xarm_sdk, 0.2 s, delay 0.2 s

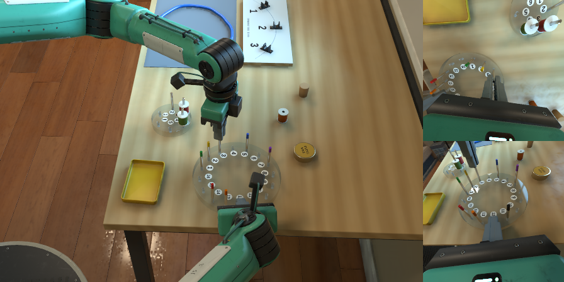R 690 -3 35, 2 79 -61, 100 -2 0, 0. L 661 167 79, 0 0 -100, 43 90 0, 5. Camera 575 -606 918, 6 67 -74, 100 -9 0
right.set_servo_cartesian([689.9, -2.5, 35.2, -180.0, -52.3, 88.8])
right.set_gripper_position(0)
left.set_servo_cartesian([661.1, 166.9, 78.9, -179.7, 0.0, 154.4])
left.set_gripper_position(38)

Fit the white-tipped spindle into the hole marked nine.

right.set_servo_cartesian([689.9, -2.6, 29.3, -179.8, -51.7, 88.7])
right.set_gripper_position(1)
left.set_servo_cartesian([681.8, 146.2, 100.1, -179.7, 0.0, 154.5])
left.set_gripper_position(0)
